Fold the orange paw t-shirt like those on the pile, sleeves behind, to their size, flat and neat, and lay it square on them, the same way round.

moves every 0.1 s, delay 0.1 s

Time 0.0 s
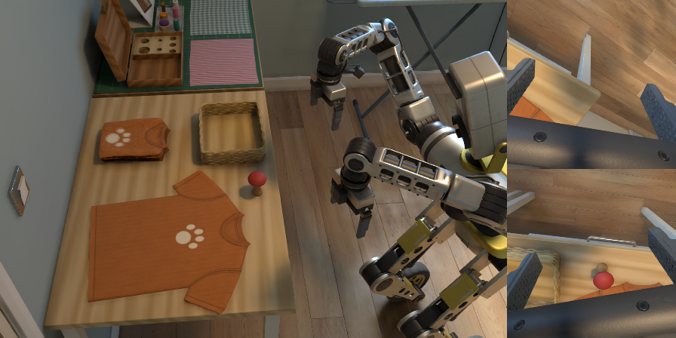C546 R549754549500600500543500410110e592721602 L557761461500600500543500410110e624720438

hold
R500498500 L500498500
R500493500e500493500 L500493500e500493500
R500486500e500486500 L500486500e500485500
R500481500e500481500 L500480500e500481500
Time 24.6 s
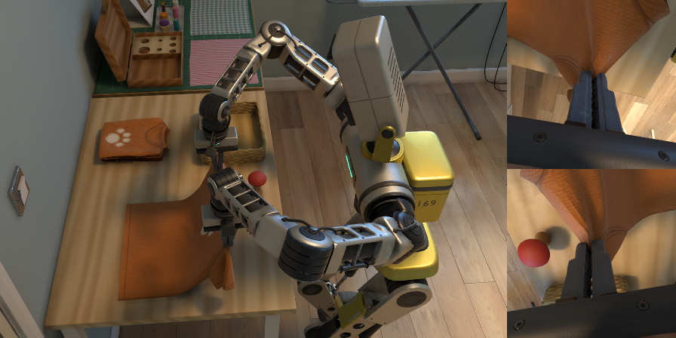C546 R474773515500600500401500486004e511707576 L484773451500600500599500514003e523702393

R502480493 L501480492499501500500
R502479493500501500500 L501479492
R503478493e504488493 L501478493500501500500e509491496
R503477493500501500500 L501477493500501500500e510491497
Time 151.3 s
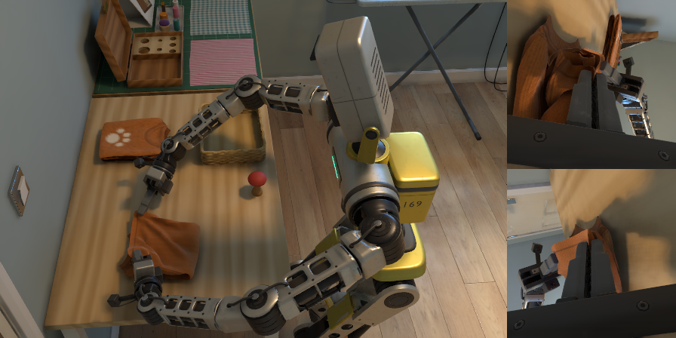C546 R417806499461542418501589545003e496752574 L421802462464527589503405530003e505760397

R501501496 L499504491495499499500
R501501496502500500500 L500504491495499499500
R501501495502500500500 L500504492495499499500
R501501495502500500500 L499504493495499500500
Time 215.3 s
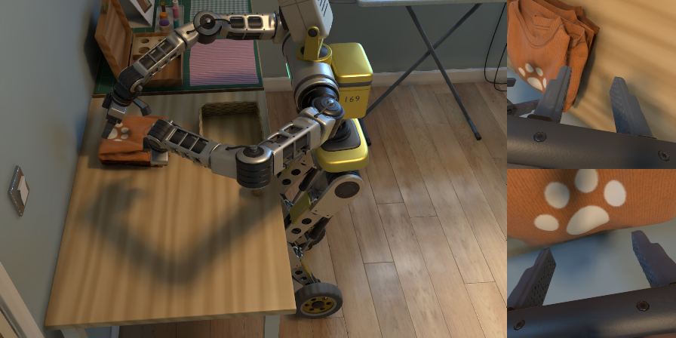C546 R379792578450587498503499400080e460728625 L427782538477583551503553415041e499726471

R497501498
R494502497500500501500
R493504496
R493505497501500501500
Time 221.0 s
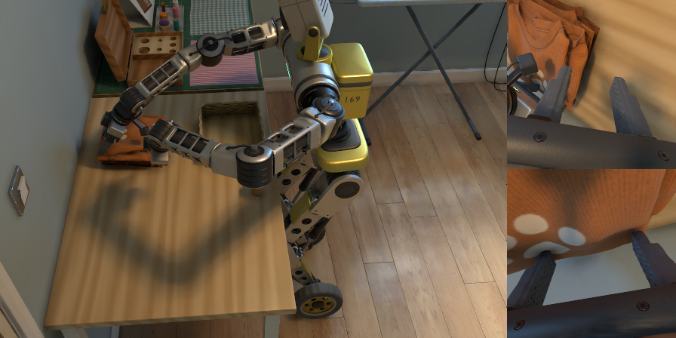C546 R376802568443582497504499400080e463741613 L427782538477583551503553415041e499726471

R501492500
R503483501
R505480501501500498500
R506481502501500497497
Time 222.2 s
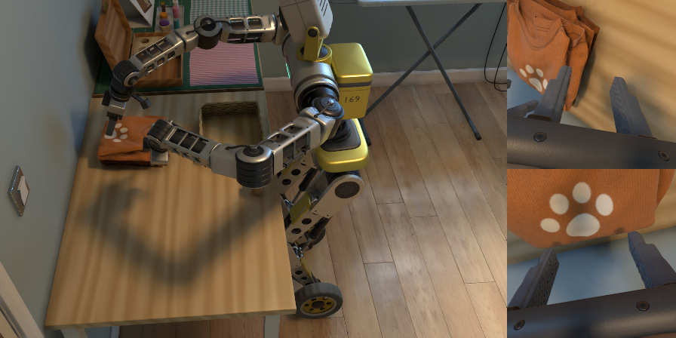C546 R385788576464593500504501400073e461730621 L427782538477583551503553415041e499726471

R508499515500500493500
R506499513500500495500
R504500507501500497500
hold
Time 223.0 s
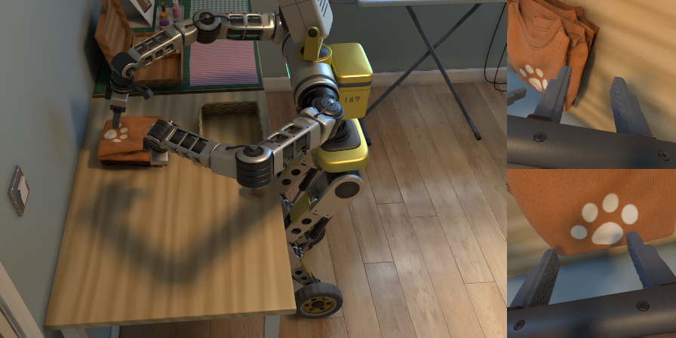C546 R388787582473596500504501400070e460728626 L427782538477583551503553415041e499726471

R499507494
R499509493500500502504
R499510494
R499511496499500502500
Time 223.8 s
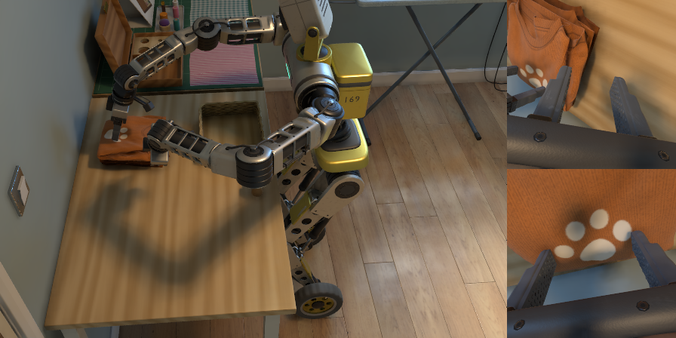C546 R387796579470595499503500400079e460733624 L427782538477583551503553415041e499726471

R500513500
R500511500
R500506500
hold
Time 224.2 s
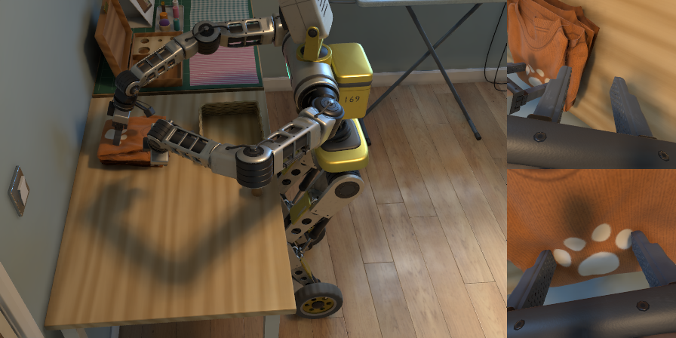C546 R387801579470595499503500400079e460736623 L427782538477583551503553415041e499726471

hold
R500502500
R500503500
R500504500
R500505500
hold
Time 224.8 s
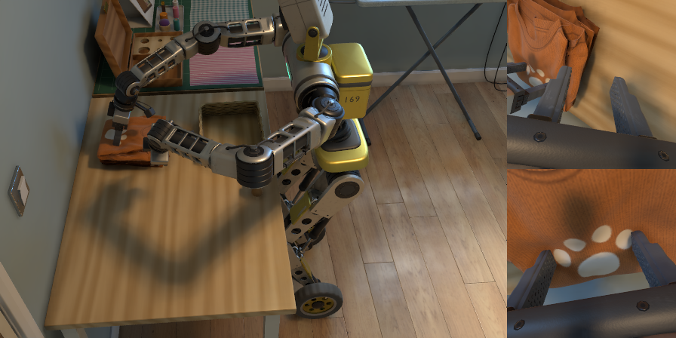C546 R387801579469595499503500400079e460737623 L427782538477583551503553415041e499726471

R500505500
hold
hold
hold
R500495500
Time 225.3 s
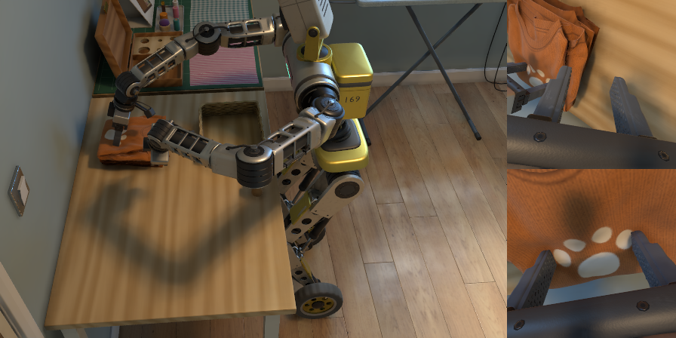C546 R387802579469595499503500400079e460737622 L427782538477583551503553415041e499726471

R501488500
R502484501
R503482501500500500503
R504483500500500498500
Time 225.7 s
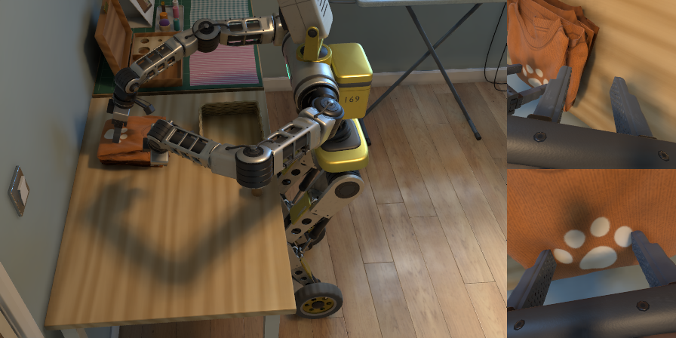C546 R387797579469595499503500400079e460734624 L427782538477583551503553415041e499726471

R505485500500500496503
R507488500500500495500
R509489501500500495500
R511490501500500495500
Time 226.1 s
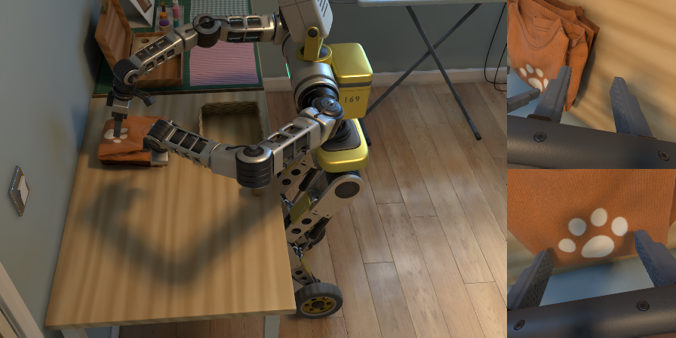C546 R390791579474597499503500400085e460731624 L427782538477583551503553415041e499726471

R513492501500500495504
R513494501500500495500
R513496501500500495500
R511498501501500496500
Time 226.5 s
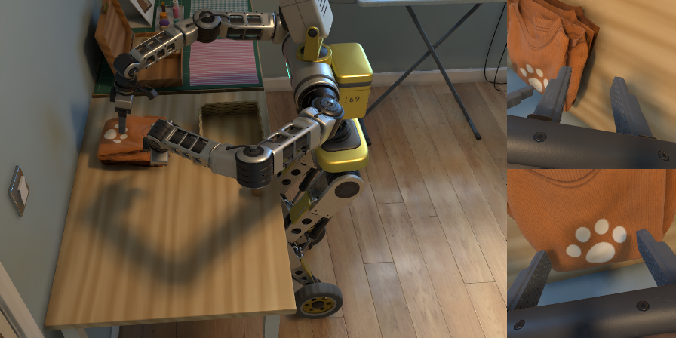C546 R395787579481598499503500400089e460728627 L427782538477583551503553415041e499726471

R510499501501500497500
R506500500500500498500
hold
R500500500
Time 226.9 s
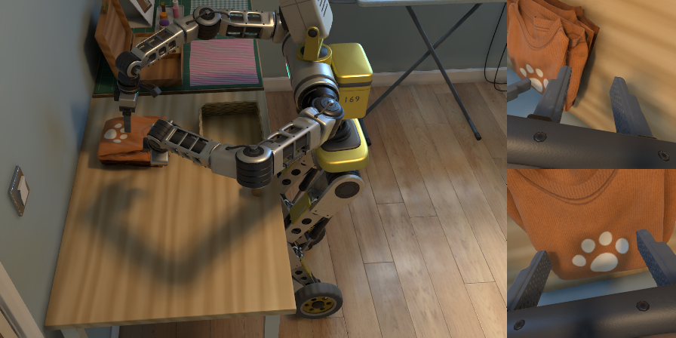C546 R399786580486599500503500400089e460726629 L427782538477583551503553415041e499726471

hold
R500500501500501500497
R500500503499503499500 L499500500500498498500
R501500505499506498497 L498500500500495496500
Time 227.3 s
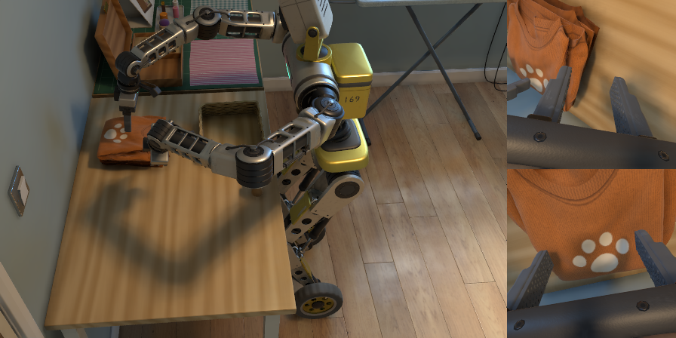C546 R399786580486599500502500400086e460726629 L427782538477583551504553415041e499726471

R502500507498508498500 L497501501499493496500
R503500507498509498497 L496501501499492496500
R503500508498509498500 L496501501500491495500
R503500509498510498495 L496501500500491494500
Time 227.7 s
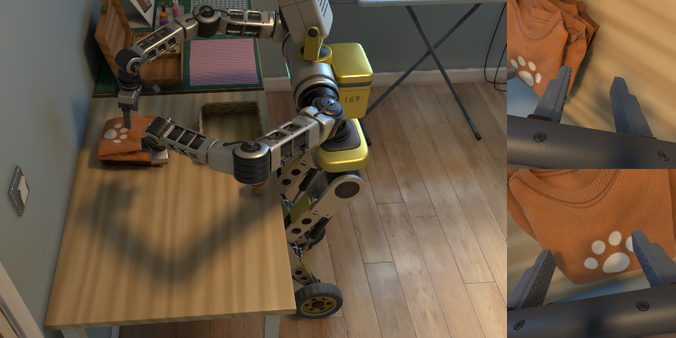C546 R400786583489599498490497401080e460726631 L425782538477585548517552416041e498725472

R503500509497512497500 L495501501500490494500
R504500509497513497495 L495502501500489494497
R504501510497513497500 L495503501500489493500
R504501511497513497495 L495502501500488493500
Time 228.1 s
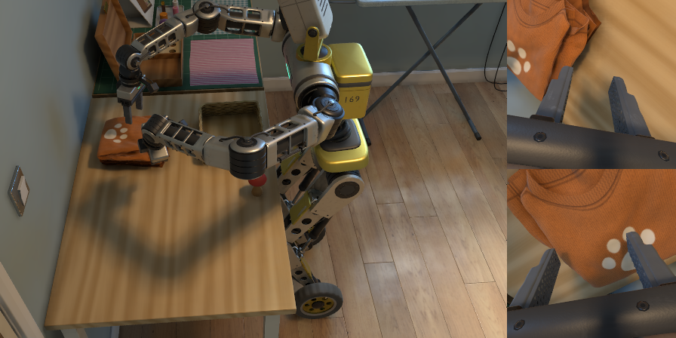C546 R402787587493600496472494404070e459726636 L423783538478587544535549420038e495723475

R504501511497514496500 L495502501500487493500
R504500511497515496495 L495503501500487492500
R504500511497515496500 L494504502500487492500
R504500511496515496494 L494503503500487492500e492495511
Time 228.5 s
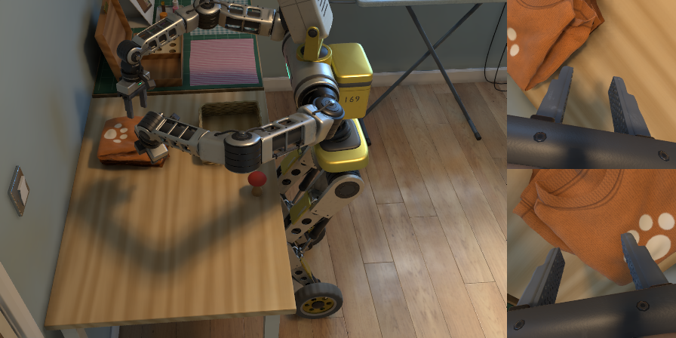C546 R403787592497600492451492413060e460726642 L421784539480589541555544429038e492722478

R505501511496515496500 L494503502500487492500e493494511
R504501511497515496494 L494503502500486492500
R504501510497516496500 L494504502500486492500
R504501510496516496495 L495504502500487492500
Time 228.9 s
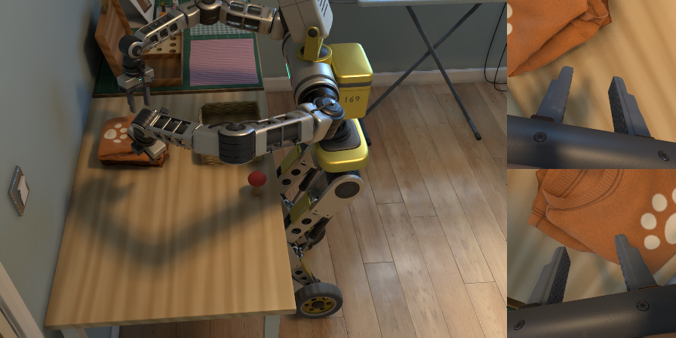C546 R405787597500599487431491428048e460726649 L418786540484591537574536443038e489720483

R504502511496515497500e504496516 L495505503500487492500
R505503510496515497494e503497515 L495505504500486492497
R504504510497515496500 L494505504500486492500
R504505509497515496495 L494505503500487492500
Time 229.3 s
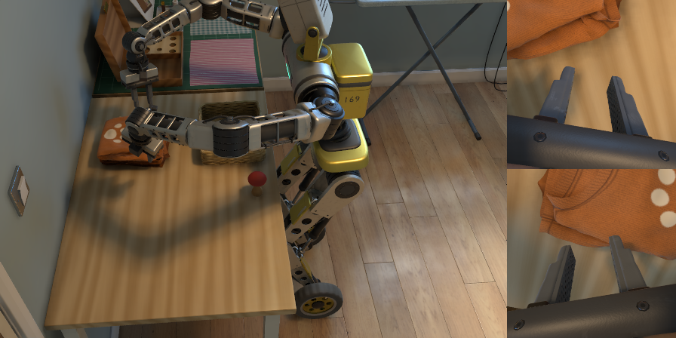C546 R407788601502598481416491447037e462725656 L416788541488593534588526460035e485720488

R504505509497515496500 L495506503500488492500
R503505509497514497496 L495506504500488493500
R503505508497513497500 L495505504500488493500
R503505507497513497496 L495505503500489494500
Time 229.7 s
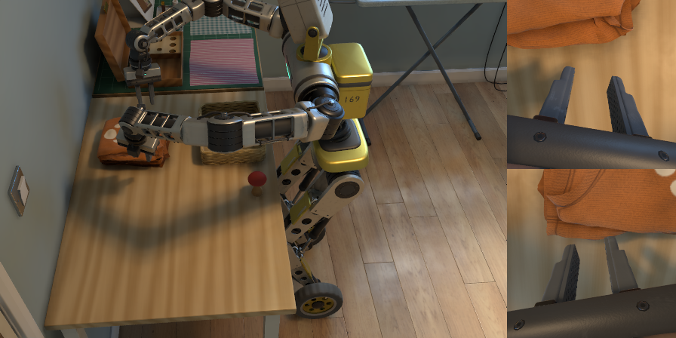C546 R409790605502597476406494467028e463726662 L414790543493594533596515478035e481721494

R503505507497512497500 L496506503500490494500
R503505507497511497497 L496505504500490494500
R502505506497510497500 L496504504500491495500
R502505505498509498497 L497504503500492495500
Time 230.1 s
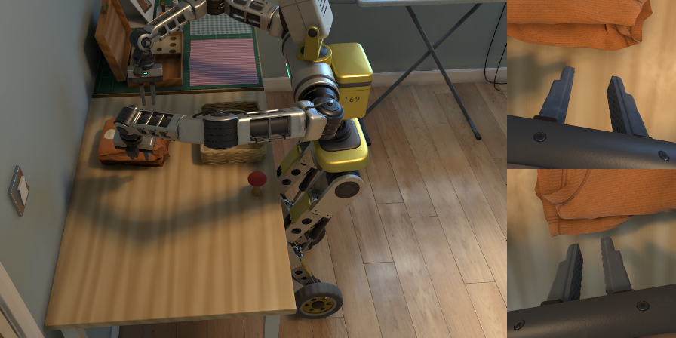C546 R410792608502596471401498485021e465727667 L412792545497595532600506494035e479723499

R502504504499508498500 L497505502500493496500
R502503504499507498500 L498504502499494497500
hold
L499500500500499499500
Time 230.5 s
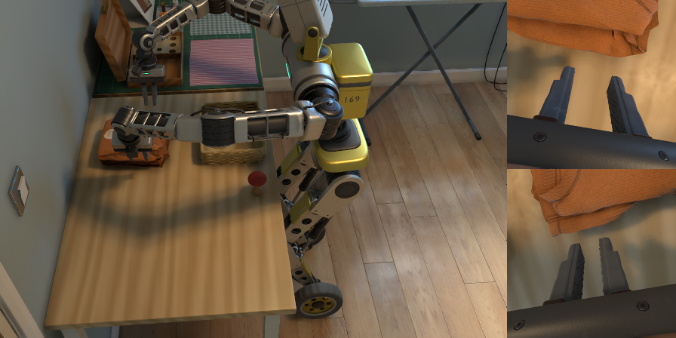C546 R411794610502595469400500496018e466728670 L411794546499595531600500503035e477725502

hold
hold
R500502502500500500503 L499503501500500500503
R501505503500500500506 L497506500500500500508
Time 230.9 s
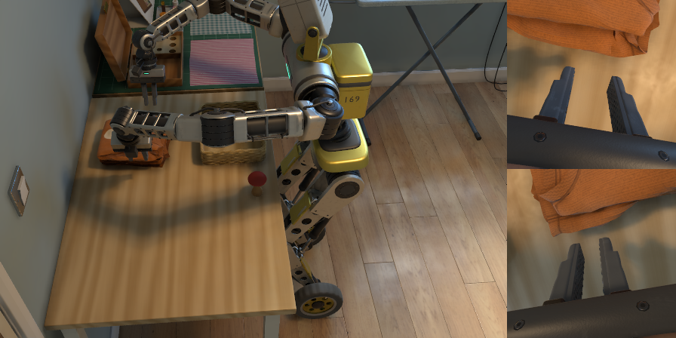C546 R411794610502595469400500496018e466728670 L410794545499595531600500504037e476726503

R502508503 L495508499
R502509502499500501504 L494509499500500501506
R502510502 L494510500
R502511501500500500504 L495511500500500500506
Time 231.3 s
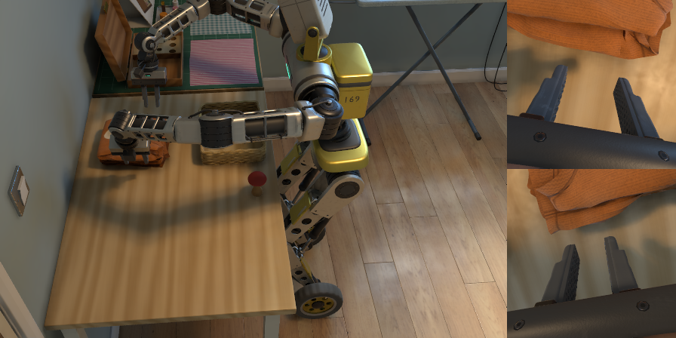C546 R411798611501595468400500496028e467729671 L408798545499595531600500504049e475728505

R502512501 L495511499
R501511500 L496511500
R500511499 L497510502
R500510497 L498510504
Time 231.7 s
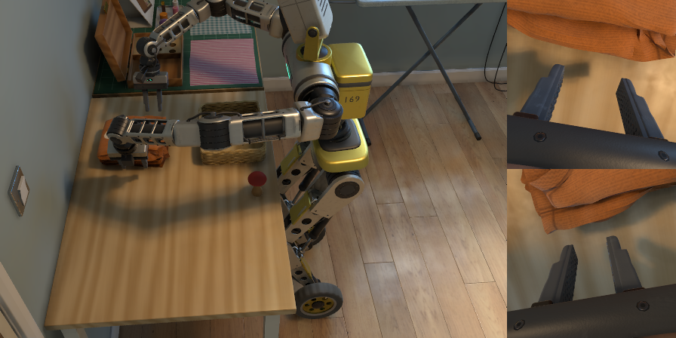C546 R412803611501595469400500496032e467732672 L406803545499595531600500504055e474733507

R501508496 L498509504
R500506496 L499506504
R500504496 L500503504
R500501496 L500501505
